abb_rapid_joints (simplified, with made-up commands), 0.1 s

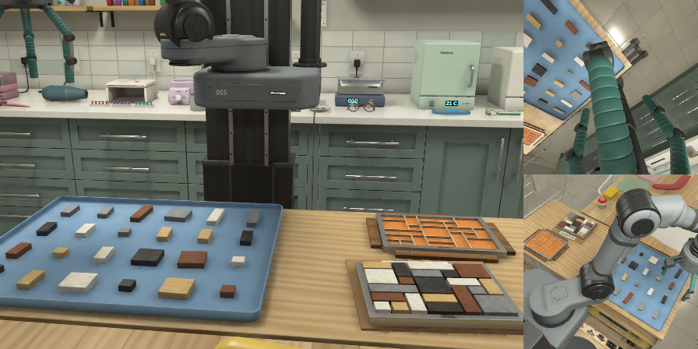R joints 39 8 13 103 -21 75 -68, 402 -334 283, 0 0 -100, 0 -100 0, 128. Torso joints 860. Base. Camera 1324 215 406, -95 -12 -30, -12 99 0
MoveAbsJ [38.9,8.0,12.8,103.4,-21.1,75.3,-68.0], v10, fine, tool0;
g_MoveTo 128.0;
Set_torso [859.6];
Set_base [0.0,0.0,0.0];

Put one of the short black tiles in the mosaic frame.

MoveAbsJ [38.5,8.2,13.5,104.4,-20.4,73.1,-67.0], v40, fine, tool0;
g_MoveTo 88.0;
Set_base [0.0,-0.1,0.0];
